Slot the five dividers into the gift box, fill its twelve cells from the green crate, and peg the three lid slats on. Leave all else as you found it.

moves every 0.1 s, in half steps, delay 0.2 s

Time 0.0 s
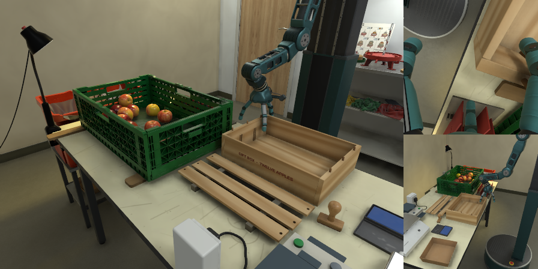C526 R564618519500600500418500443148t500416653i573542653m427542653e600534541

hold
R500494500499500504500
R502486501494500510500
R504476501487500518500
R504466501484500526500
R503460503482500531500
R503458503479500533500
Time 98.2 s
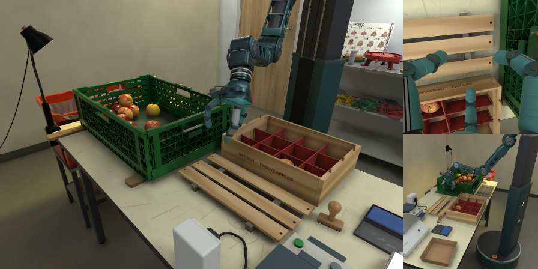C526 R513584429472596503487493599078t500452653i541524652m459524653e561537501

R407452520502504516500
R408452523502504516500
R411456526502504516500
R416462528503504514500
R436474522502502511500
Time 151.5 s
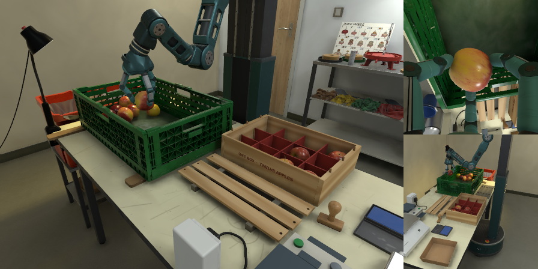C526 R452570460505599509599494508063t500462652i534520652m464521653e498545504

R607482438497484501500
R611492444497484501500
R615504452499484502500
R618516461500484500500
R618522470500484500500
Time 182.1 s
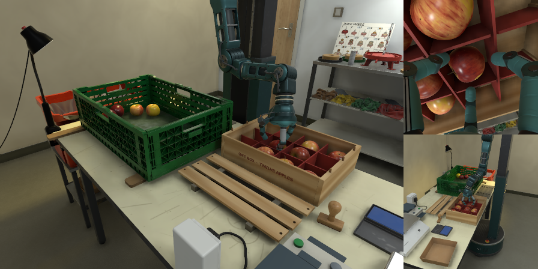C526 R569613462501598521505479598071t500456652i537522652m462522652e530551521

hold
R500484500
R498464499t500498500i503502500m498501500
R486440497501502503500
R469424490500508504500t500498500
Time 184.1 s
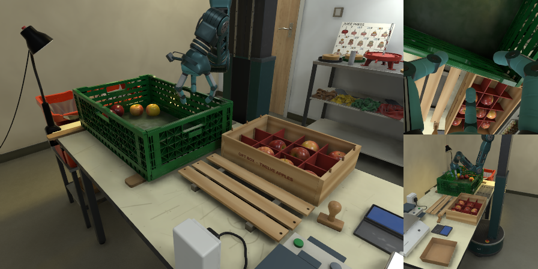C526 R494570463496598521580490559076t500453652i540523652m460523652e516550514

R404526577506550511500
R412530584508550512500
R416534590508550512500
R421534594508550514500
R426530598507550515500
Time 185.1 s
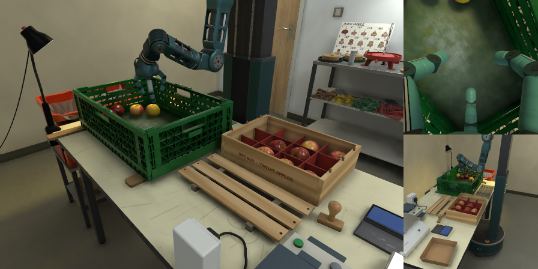C526 R446583514504595531593508464076t500453652i540523652m460523652e509552528

R461522613505544515500
R475542593505532510500
R487560568504518506500
R497556542503508503500
R501542520
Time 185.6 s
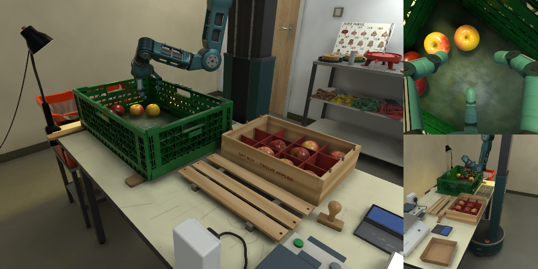C526 R437591543507594533573518433076t500453652i540523652m460523652e507552531

R502524507
R501508503
hold
hold
R500510506
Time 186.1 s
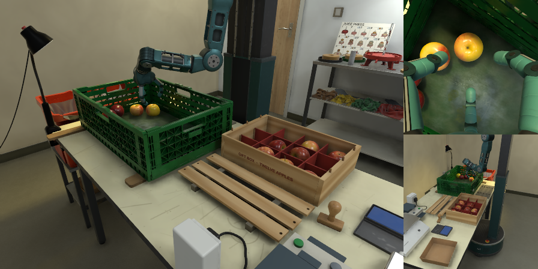C526 R437598547507594533571519432076t500453652i540523652m460523652e509553533

R499522513t500504500i495497500m505497500
R500538522t500501500i499500500m500500501
R500550528
R502554529m498501500
R502550522i501500501
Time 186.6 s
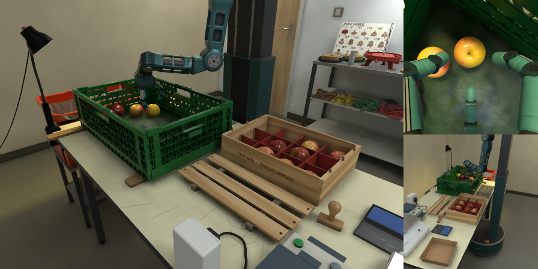C526 R437605551507594534571519432072t500455652i538522652m462522653e510553533

R502540516
R502530511
R502516505
hold
hold
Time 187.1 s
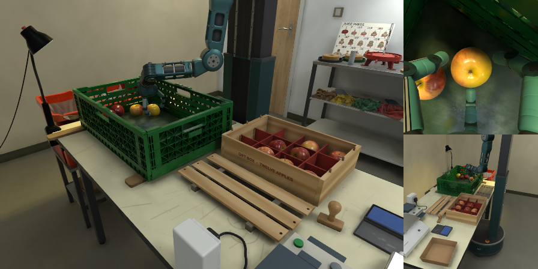C526 R437616556507594534571519432075t500454652i540523653m460523652e510553534

Rt500502500i497498500m502499500
Rt500505500i495497500m504498500
hold
Rt500505500i495497500m504498500
Rt500505500i495497500m504498500
Rt500505500i495497500m504498500
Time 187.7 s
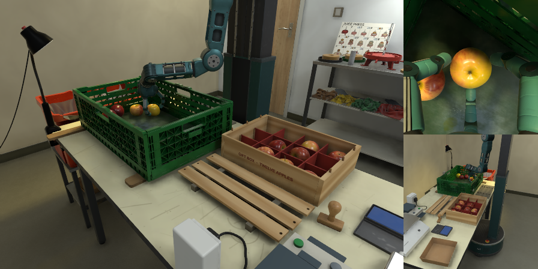C526 R437616556506594534571519432066t500459652i535520653m463521652e510553534

Rt500501500i499500500m501500500
Rt500505498i492495497m507496498
Rt500511497i484491495m515491496
Rt500516495i479488492m521488493
Rt500515496
hold
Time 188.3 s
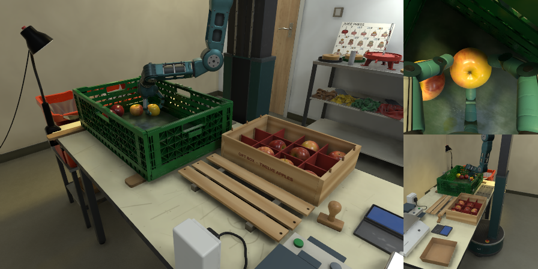C526 R437616556506594534571519432058t500463652i531518652m467519652e510553534

Rm519489493
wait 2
R499482497
R498464493
R501446485500498500500
R505436470499492497500
R512444436498480495500
R522458403497470492500
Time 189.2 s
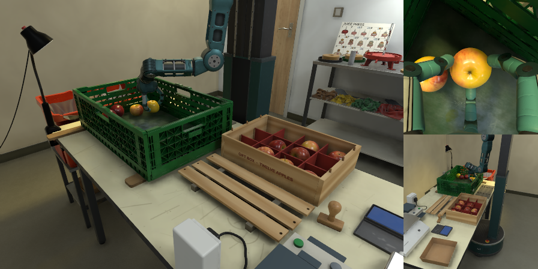C526 R437609554506594533571519433057t500463652i531518652m467519652e511553534

R532466388493464491500
R538468384491462490500
R542468383489460489500
R549466384489458489500
R554462388487458489500
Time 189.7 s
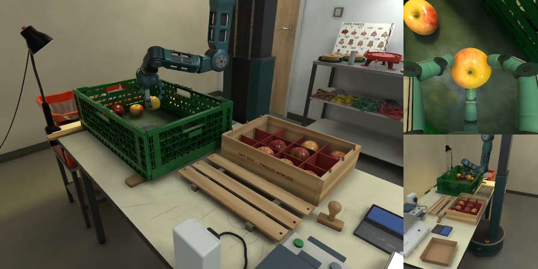C526 R444597529503595531588512455057t500463652i531518652m467519652e515553534

R556456393487460489500
R561450397487460489500
R566446401487458489500
R572444408485456490500
R576442413484456492500
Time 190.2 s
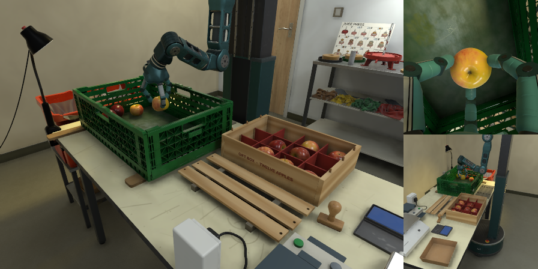C526 R456587501501597523599502488057t500463652i531518652m467519652e515553531

R582440420484454492500
R589442425484452492500
R597450432484450492500
R606462440486448491500
R616476450490448488500
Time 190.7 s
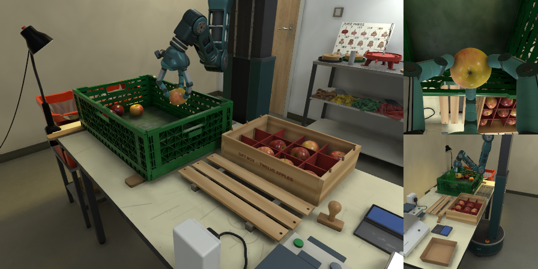C526 R480569475501600508593496535057t500463652i531518652m467519652e514552524

R622490461492448486500
R625504475497450486500
R627516487499452485500
R627524497502454484500
R626528506504454484500
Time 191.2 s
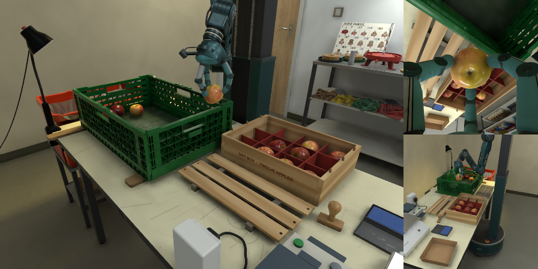C526 R512564462508600503565493576057t500463652i531518652m467519652e519552521

R625528514504456484500
R625528520503456486500
R625526526501456485500
R625524531499456485500
R623526536499454485500
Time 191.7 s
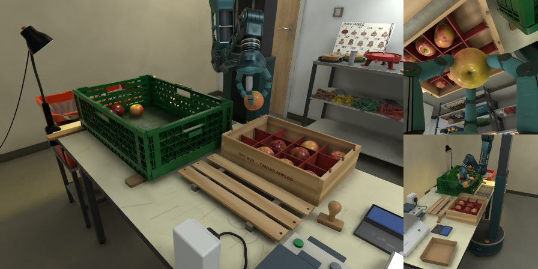C526 R547572465517598511525484595057t500463652i531518652m467519652e523552524

R618530539499456485500
R598544535501464487500
R571558527500474489500
R539556515500486494500
R513544505
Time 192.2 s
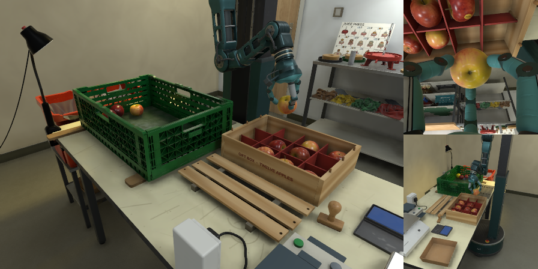C526 R578580475521596519484484597057t500463652i531518652m467519652e526552526

R502524501
R500508500499500497500
hold
hold
R500514500
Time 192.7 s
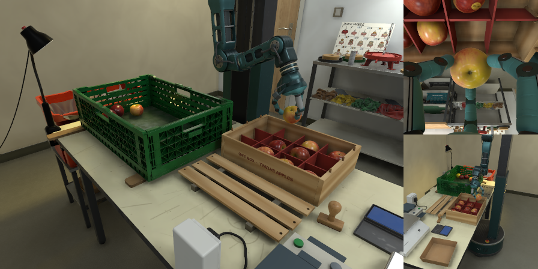C526 R584590477523595521477485596057t500463652i531518652m467519652e525553528

R500532500
R500554500
R500570500
R500572500500498500500
R500562500
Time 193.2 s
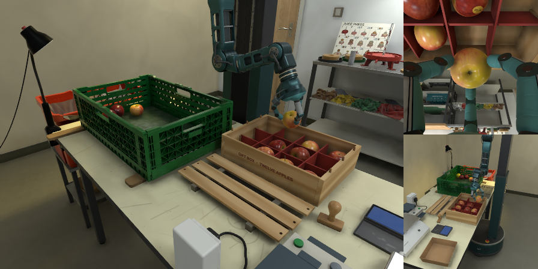C526 R584597477523595521477485596057t500463652i531518652m467519652e524553530

R499546502
R499532502t500511497i485492495m514491495
R499516502t500504499i495497499m505497499
Rt500499500i501500500m499500500
Rt500499500
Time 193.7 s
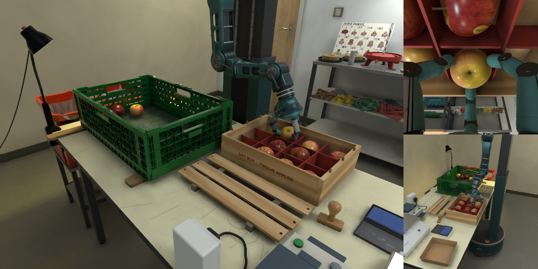C526 R584612477523595521476484596057t500463652i531518652m467519652e523553531

Rt500498500i501501500m499501500
Rt500498500i504502500m498501500
Rt500497500
hold
Rm498501500
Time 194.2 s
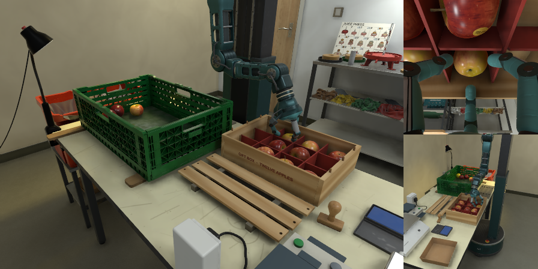C526 R584613477523595521476485596061t500461652i533519653m466520652e523553531

R500500500
Ri503502500
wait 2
R500484500t500496501i505503501m496502501
R498462499500502500500t500495501i506503501m495503501
R483438494502508501500t500495500i505503500
R465422486503516503500i502501500m498501500
R435424475503530508500t500499500
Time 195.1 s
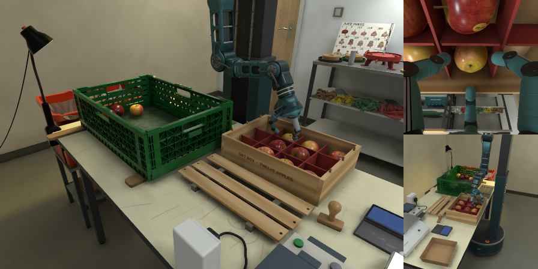C526 R584609477523595521476485596071t500457653i539522653m462522653e523553531

R407432464505544510500i499500499
R391440460503552510500
R386442463503554510500i499500500
R386444469502552511500
R384446473499552513500
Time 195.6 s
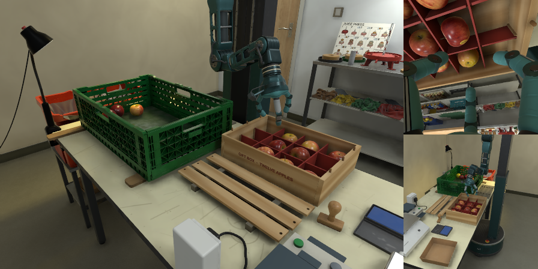C526 R567591470523596517504482598076t500454653i540523652m460523653e521553531

R382450478499554513500
R379452486499556513500
R375460495499558513500
R374468505502558511500
R373482520504560512500
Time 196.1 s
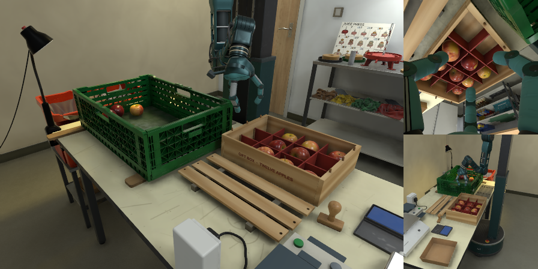C526 R535576463521598505553484583075t500454653i540523653m460523653e520553528

R373494530506562513500
R377506541506562511500
R380514550509562510500
R385520559511564511500
R390522563512564509500
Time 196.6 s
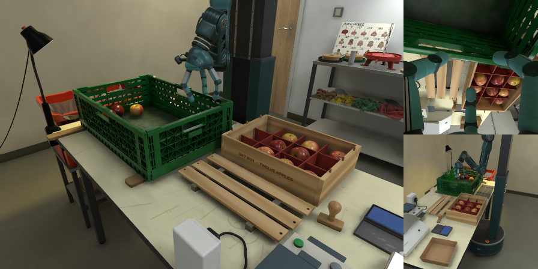C526 R498571469512599498593490536075t500454653i540523653m460523653e517553527

R394524571510562508500
R398524577510562508500
R402522582512564509500
R404520588511564511500
R409518593509562510500
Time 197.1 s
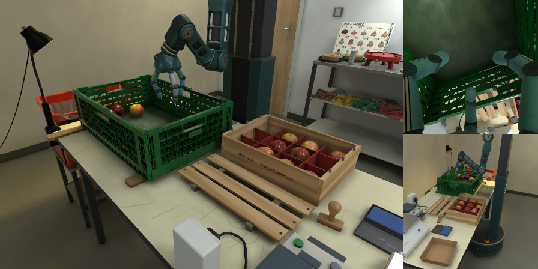C526 R468577488507600502597494477075t500454653i540523653m460523653e514553528

R412516597508560512500
R416512601508560514500
R419510604508558514500
R421510607508558514500
R424510608507558515500
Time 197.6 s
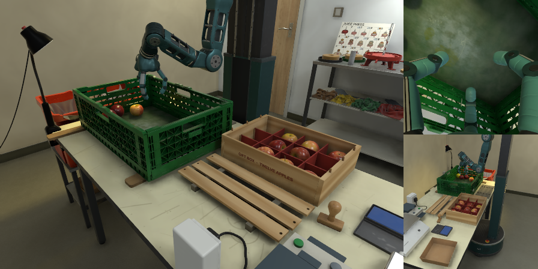C526 R444581513501600506568504427075t500454653i540523653m460523653e506552528

R430512610506556517500
R434518610504552517500
R449540590503540514500
R464560566503526510500
R479558537502514505500
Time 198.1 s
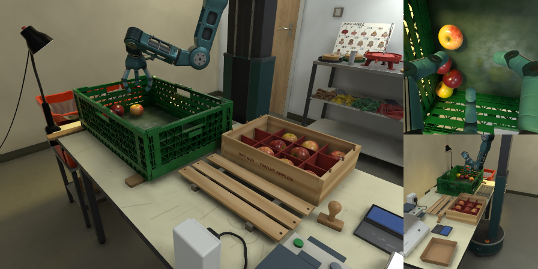C526 R424585543493599512521513403075t500454653i540523653m460523653e494549531

R490544515
R496524505
hold
R500502500
hold
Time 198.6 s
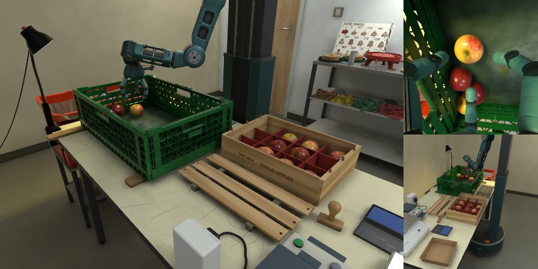C526 R419597552491599514507514401075t500454653i540523653m460523653e491549533

R500502500t500499500i501500500
R499510502
R498524506
R496540511
R492552514
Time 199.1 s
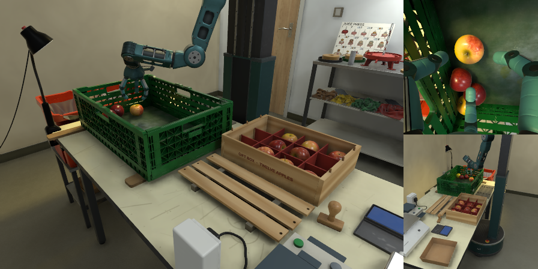C526 R419598553490599514508515401076t500453653i540523653m460523653e491549533

R492556514
R494552510
R495542507
R499530504
R499514502
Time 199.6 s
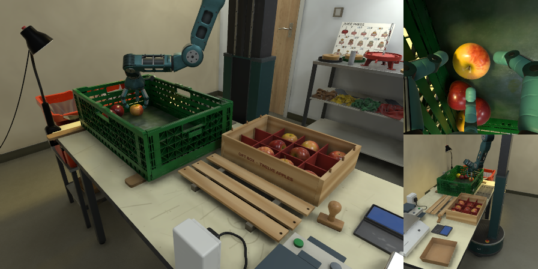C526 R417610556491599514508515401076t500453653i540523653m460523653e489548534

hold
hold
Rt500503500i498499500m503498500
Rt500505500i496497500m505497500
Rt500505500
Rt500505500i496497500m505497500
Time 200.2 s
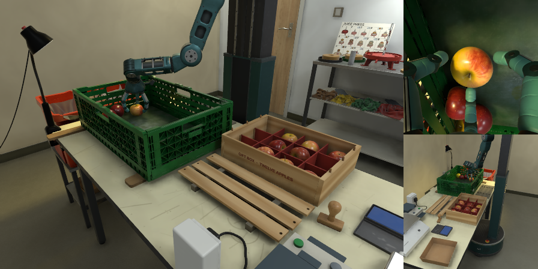C526 R417616557490599514508515401075t500454653i540523653m460523653e488548534

Rt500505500i495497500m505497500
Rt500505500m505497500
Rt500501500i499499500m502499500
Rt500506498i492495498m509495497
Rt500512496i484491495m517490494
Rt500517495i478488492m522488491
Rm521488492
hold
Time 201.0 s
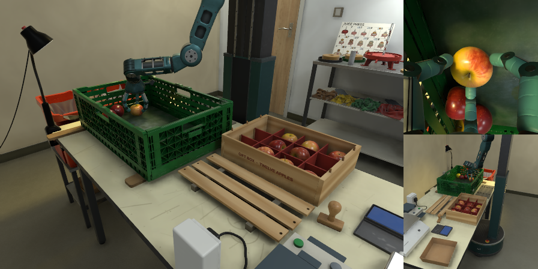C526 R417616557490599514508515401061t500462652i535520653m467519653e488548534

hold
R501482498
R501462496
R503446486500496500500
R508440469499490497500
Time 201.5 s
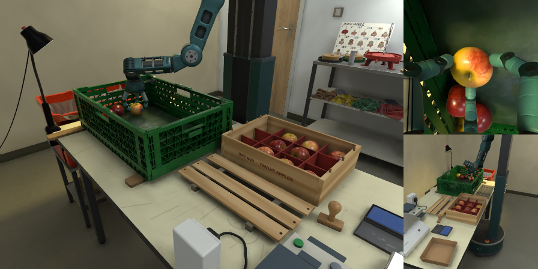C526 R417613556490599514507515401059t500463652i534520652m468519652e489548534

R513456432499474491500
R518480398499460487500
R525492379497454486500
R532494373496450488500
R538492373496448488500
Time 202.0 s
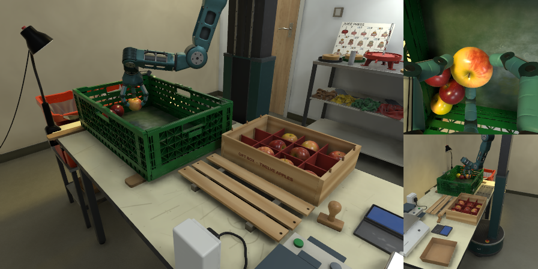C526 R420602539494599511531513406059t500463652i534520652m468519652e493549531

R543492377496448488500
R548486379495448490500
R555480384495448490500
R563472387497446490500
R568462395499446491500
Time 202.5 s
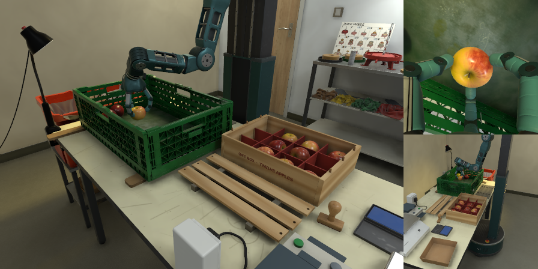C526 R432599504500600508573505432059t500463652i534520652m468519652e499550524

R577452405500446489500
R582442416500446489500
R587434424499446491500
R590430434500444494500
R595428442500442496500
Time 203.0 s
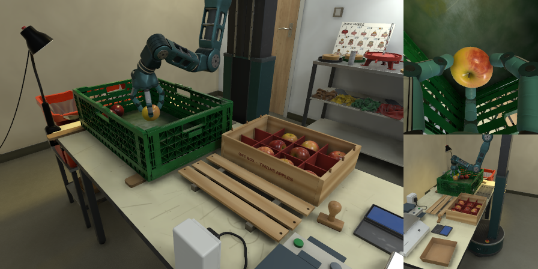C526 R450588480504599509596499472059t500463652i534520652m468519652e505550518

R599428448498442499500
R603434456497440501500
R606444464497438501500
R609460473498436499500
R610474480501436498500
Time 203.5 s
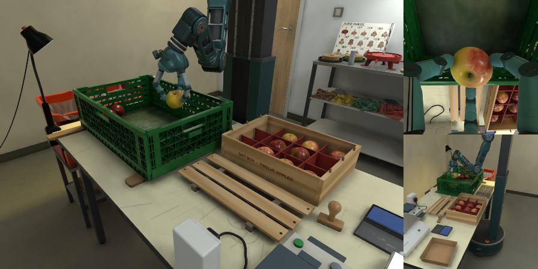C526 R479568463498599510595498532059t500463652i534520652m468519652e511550514

R613490490504436500500
R617506498507436498500
R616522504510438495500
R613536507513438494500m520489493
R612550511512438496500
